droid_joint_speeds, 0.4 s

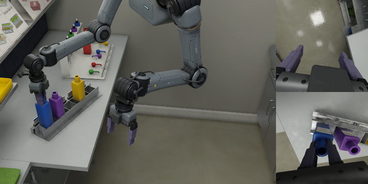R joints 25 -5 -12 63 -10 -88 -123, 555 -116 209, 0 0 -100, -56 -83 0, 28. L joints -18 3 9 124 20 -98 -2, 342 351 295, 16 7 -99, 42 -91 0, 94. Torso joints 711. Base. Camera 693 1194 1183, -36 -72 -60, -90 44 1

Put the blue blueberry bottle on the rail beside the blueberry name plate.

[0.03, -0.02, -0.04, -0.23, 0.28, 0.19, -0.24, 1.00, 0.00, 0.00, 0.00, 0.00, 0.00, 0.00, 0.00, 0.00, -0.001, 0.000, 0.000, 0.000]
